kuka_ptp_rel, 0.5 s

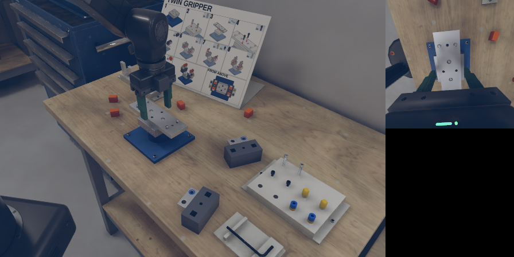R joints 20 43 92 0 45 -73, 488 -224 908, 0 0 -100, 79 -61 0, 70. Torso joints 494. Base. Camera -166 -437 1386, 77 13 -63, 16 -99 -1

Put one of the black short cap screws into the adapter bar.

PTP_REL {A1 0.94, A2 -0.88, A3 -0.40, A4 0.02, A5 1.40, A6 -0.96}
GRIP(29.9)
